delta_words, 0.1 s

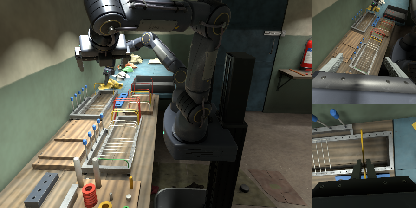R -369 459 1465, -28 96 1, 5 0 100, 13. L -158 137 610, -25 64 72, 94 0 33, 110. Base. Camera 1445, 0 39 92, 100 0 0

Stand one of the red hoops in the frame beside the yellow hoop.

R up 3 away 1 tipaway 0 open 5 L right 0 tipaway 0 B500500500
